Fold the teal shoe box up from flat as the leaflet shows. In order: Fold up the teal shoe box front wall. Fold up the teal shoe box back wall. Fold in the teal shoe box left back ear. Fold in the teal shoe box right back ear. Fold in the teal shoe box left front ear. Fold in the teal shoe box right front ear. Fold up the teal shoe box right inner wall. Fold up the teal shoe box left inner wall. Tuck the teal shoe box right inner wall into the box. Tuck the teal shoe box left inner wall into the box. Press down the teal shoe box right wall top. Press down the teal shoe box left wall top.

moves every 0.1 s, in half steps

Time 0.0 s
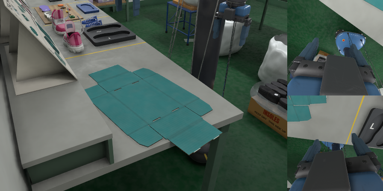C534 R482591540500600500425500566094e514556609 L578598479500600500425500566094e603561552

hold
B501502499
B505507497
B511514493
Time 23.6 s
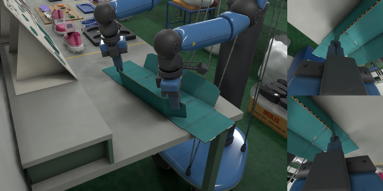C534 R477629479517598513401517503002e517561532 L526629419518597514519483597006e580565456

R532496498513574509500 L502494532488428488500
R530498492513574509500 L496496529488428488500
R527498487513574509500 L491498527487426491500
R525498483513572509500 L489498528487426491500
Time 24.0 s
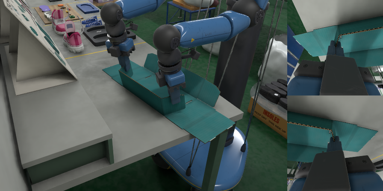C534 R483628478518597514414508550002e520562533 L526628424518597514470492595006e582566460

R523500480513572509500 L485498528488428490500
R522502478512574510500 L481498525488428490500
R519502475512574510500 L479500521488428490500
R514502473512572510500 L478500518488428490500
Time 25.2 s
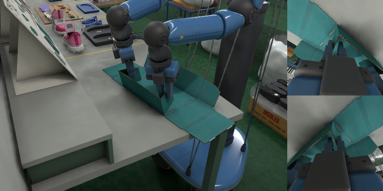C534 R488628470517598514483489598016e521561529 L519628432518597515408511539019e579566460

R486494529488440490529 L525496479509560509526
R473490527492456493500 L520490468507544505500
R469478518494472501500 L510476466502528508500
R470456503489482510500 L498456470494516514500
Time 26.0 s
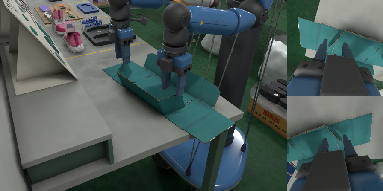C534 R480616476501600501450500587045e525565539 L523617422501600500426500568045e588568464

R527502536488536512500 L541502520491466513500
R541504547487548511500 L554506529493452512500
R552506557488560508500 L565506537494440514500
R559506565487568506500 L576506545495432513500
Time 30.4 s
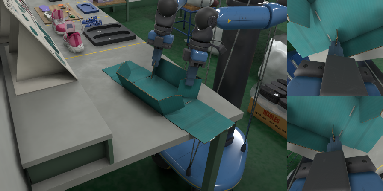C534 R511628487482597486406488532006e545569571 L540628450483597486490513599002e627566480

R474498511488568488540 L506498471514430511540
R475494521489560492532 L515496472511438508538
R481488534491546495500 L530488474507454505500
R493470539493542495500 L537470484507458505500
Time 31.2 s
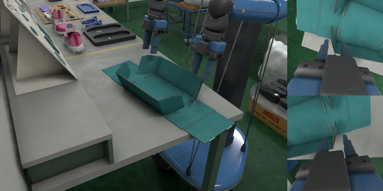C534 R504617498483598487443502582045e549568577 L547617445483598487431498572031e630565486

R415502522510484493500 L432500502503506492500
R391508527512476492464 L411506504505510491485
R384510535513474491500 L408510507506512490500
R395514545513478491483 L425514510508510489491
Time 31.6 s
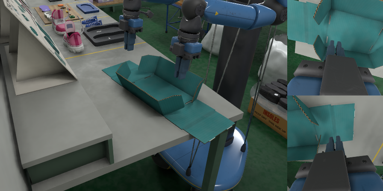C534 R481618505492599493431500572002e545570565 L529619446489599491436500577002e613569477

R417518554512486492500 L453520512508506489500
R440534559510494493500 L475542512508502489500
R451558560508498494500 L488578512510500488500
R462572550506498495500 L495592509509500491500
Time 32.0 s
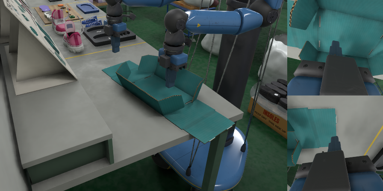C534 R468628518499600498428500569000e538570559 L523632448498600498438500578000e601570473

R473570531 L497582504506500495500
R486560516504500498500 L496562502
R495546507 L498542501
R499528503 L501524502500500500500
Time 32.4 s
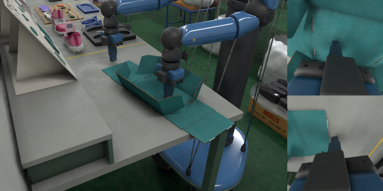C534 R465640521501600500427500569000e535570558 L523643449500600500438500578000e598570472

L503514501
hold
hold
R499502498500500500500
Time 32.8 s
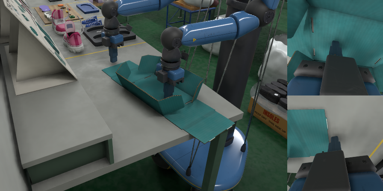C534 R465641521500600500427500569000e535570558 L523643449500600500438500578000e597570471

R500508496
R500518491
R502520486
R507512483
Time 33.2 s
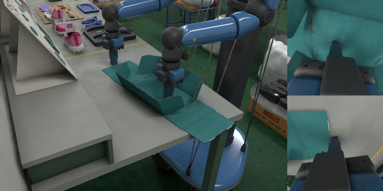C534 R466643519500600500428500569000e534569558 L523643449500600500438500578000e597570471

R507504483487500511500
R505500488468500529500
R506494490457514526500
R509490491459536498500
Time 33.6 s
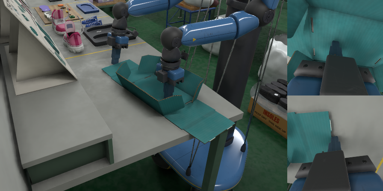C534 R467642518485597479433505574000e545570564 L523643449500600499438501578000e597570472

R509486491460540473500
R504482494456530461500
R505474491454518456500
R506460486449506456500
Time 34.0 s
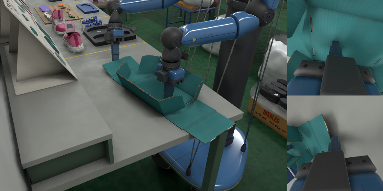C534 R468637517505586450456547577000e543570562 L523643449500600500438500578000e598570472

R514450478450498458500
R519446471456494455500
R523448462466488459500
R524454455480482472500
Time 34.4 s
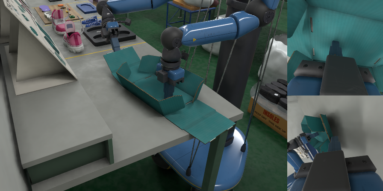C534 R473626511532563429471578556000e532569561 L523643449500600500438500578000e598570472

R527468451491482487500
R532486451496488500500
R532506453499492512500
R533522455504492518500
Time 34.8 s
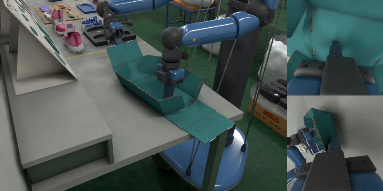C534 R480624500537563431464578552000e532569560 L523643449500600500438500578000e598570472

R531516458517494525500
R528490462530500534500
R528470462534504537500
R531468458531506536500
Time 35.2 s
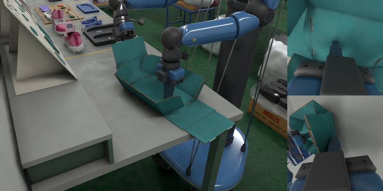C534 R486622492518583448447553566000e543570562 L523643449500600500438500578000e598570472

R534476456530504534500
R537484453530504534500
R537494448524502531500
R540502445518500522500
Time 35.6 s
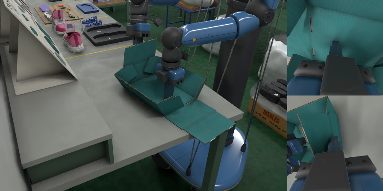C534 R494619482495594466439524576000e545570566 L523643449500600500438500578000e598570472

R537508453512500512500
R525510465507500505500
R502500495500500500500
R471482532496500496500
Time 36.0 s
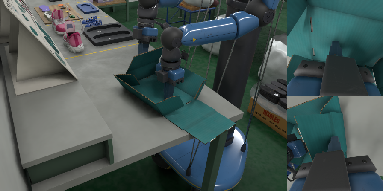C534 R497619478490595471438517577000e543570564 L523643449500600500438500578000e598570472

R449474559492500493500
R440476572492500493500
R437478576
R435478577502500499500
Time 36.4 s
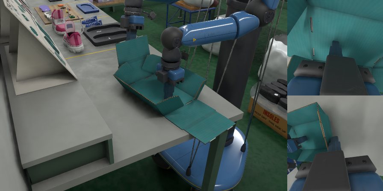C534 R485613494493594467439523576000e547570567 L523643449500600500438500578000e598570472

R440466568510500506500
R451452555519500515500
R482456522522500518500
R521472479519500515500
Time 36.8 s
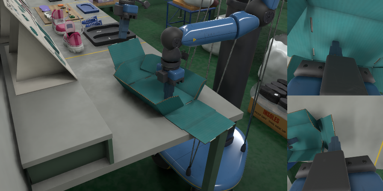C534 R479605502483596478438507578000e546570565 L523643449500600500438500578000e598570472

R546488448512500512500 L502508499
R555498435508500507500 L504500498
R552506434 L505464493
R547512441501500497500 L508410485
